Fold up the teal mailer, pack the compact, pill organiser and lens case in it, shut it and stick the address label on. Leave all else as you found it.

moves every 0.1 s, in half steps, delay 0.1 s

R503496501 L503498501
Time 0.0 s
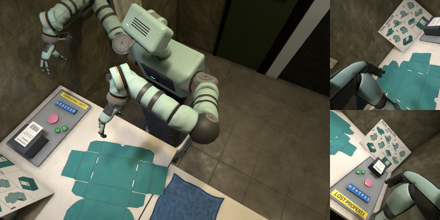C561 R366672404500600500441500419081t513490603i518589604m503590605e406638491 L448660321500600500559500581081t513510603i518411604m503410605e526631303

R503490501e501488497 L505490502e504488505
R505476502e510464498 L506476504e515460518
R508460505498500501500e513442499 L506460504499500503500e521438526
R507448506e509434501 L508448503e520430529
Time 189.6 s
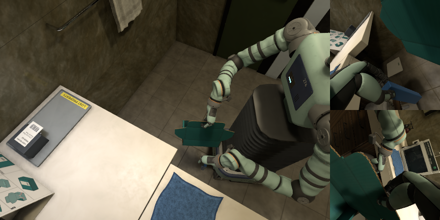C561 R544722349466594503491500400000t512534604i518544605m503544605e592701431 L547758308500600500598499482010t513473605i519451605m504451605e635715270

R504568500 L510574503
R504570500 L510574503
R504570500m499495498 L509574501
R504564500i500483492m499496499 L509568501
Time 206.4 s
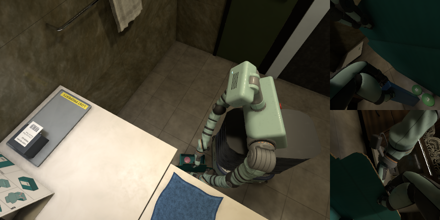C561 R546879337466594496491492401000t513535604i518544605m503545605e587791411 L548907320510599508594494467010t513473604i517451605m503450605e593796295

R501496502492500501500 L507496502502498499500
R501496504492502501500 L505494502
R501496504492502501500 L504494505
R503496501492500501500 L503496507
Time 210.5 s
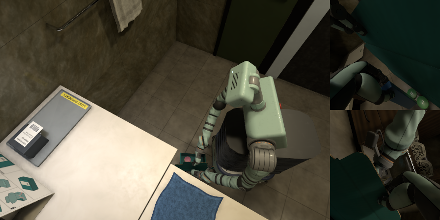C561 R546869337465593487491483402000t513535604i518544605m504545605e589793421 L550896324510599509595493469010t512473604i517451605m503450605e609796290

R501478502 L500480500
R503478501 L500480500
R502480499 L501480502
R500482500 L500480500
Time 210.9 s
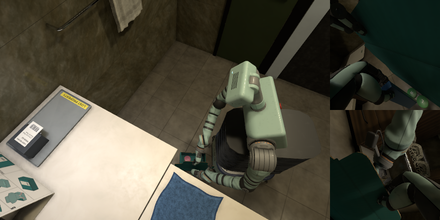C561 R546865337465593487491483402000t513535604i518544605m504545605e590793424 L550893324511599509595493469010t512473604i517451605m503450605e612795289

R500482500 L500482500
R503484501 L502486499
R503488501 L502488499t503482494m500504499
R500490500 L501488502
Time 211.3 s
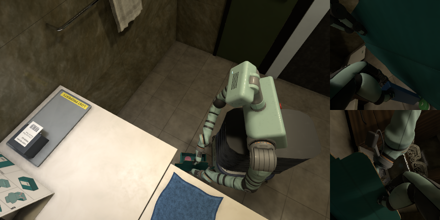C561 R546862338465593487491483402000t513535604i518544605m504545605e590793425 L550890323511599509595493469010t512473604i517451605m503450605e615795288

R500492500
hold
hold
hold
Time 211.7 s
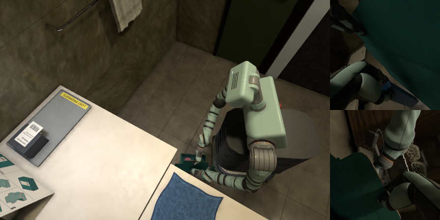C561 R546861337465593487491483402000t513535604i518544605m504545605e590793426 L550889324510599509595493469010t512473604i517451605m503450605e616795287

hold
L500496500
R501496502 L499498498
R503498507502500499500 L503504492
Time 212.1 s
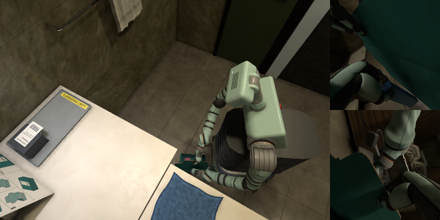C561 R546861337465593487491483402000t513535604i518544605m504545605e590793426 L550889324510599509595493469010t512473604i517451605m503450605e616795287

R504500516506500500500 L508508486
R503502518508500499500 L509510484
R501502519508500499500 L506512483
R503502518508500499500 L507512485
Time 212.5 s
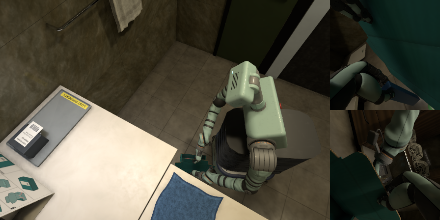C561 R547862341465593491491487401000t513534604i518544605m504545604e590793427 L551892321510599509595493469010t512473604i517451605m503449605e615795286

R503504520508500499500 L507510485
R503502520506500500500 L507504489
R503502518506500500500
R503502518509500501500
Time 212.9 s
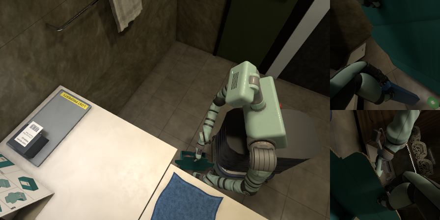C561 R547864345466594496491492401000t513534604i518544605m504544604e591793430 L552894318510599509595493469010t512473604i517451605m503449605e613794284

R503502518508500499500
R503502518508500499500
R502502516506500500500
R502500510504500500500
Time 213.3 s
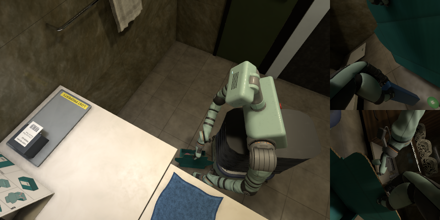C561 R547865349466594502491499400000t513534604i518544605m504544604e591793431 L552894318510599509595493469010t512473604i517451605m503449605e613794284

R501498504
hold
hold
B496502500
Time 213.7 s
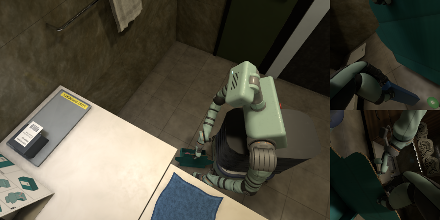C561 R547866350466594503491500400000t513534604i518544605m504544604e591793432 L552894318510599509595493469010t512473604i517451605m503449605e613794284

B485507500
B474512500
L502494499 B469514500
B475511500
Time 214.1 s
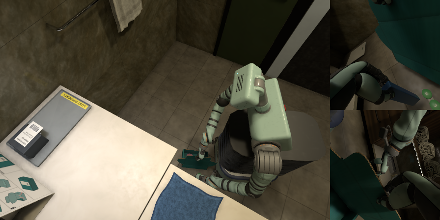C561 R555865346466594503491500400000t513534604i517544605m504544604e597793428 L560894314510599509595493469010t512473604i517451605m503449605e619794280

B488505500
L498500501499500498500
hold
hold
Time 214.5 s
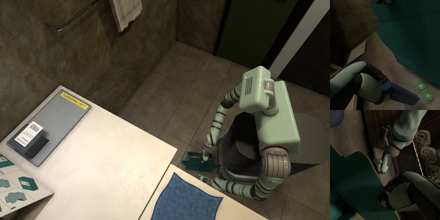C561 R560866344467594503491500400000t513534604i517544605m504544604e603793425 L564894311511599509595492469010t512473604i517451605m503449605e625794277

hold
hold
hold
hold
